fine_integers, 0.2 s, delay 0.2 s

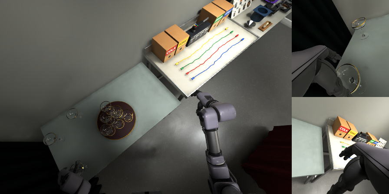R 420 -320 339, 0 0 -100, 100 0 0, 96, tips 15 -8 124, 26 102 125, 5 103 125, -11 40 66, -27 38 60. L 70 473 143, 0 0 -100, -4 -100 0, 96, tips 15 12 123, 26 -104 125, 5 -106 125, -11 -40 66, -27 -38 59. Base. Head -3 69. Camera 216 -3 1011, 36 -2 -93, -5 -100 0
42028,-31963,33868,-22211,-22202,-66,9576,1487,-845,12413,2556,10183,12496,500,10278,12549,-1132,4034,6614,-2703,3759,5992,6951,47270,14283,-31406,605,-57,9600,1474,1216,12298,2573,-10362,12505,500,-10592,12542,-1130,-4003,6582,-2704,-3756,5911,0,0,0,-536,11985

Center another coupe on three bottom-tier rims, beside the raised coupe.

42045,-31987,33881,-22214,-22204,-64,9600,1490,-859,12448,2589,10215,12554,500,10260,12551,-1124,4043,6615,-2708,3680,5941,6270,47781,13714,-31410,-217,-56,9600,1484,1225,12326,2565,-10569,12485,500,-10609,12540,-1138,-4014,6550,-2733,-3749,5921,-2,5,0,-547,11986
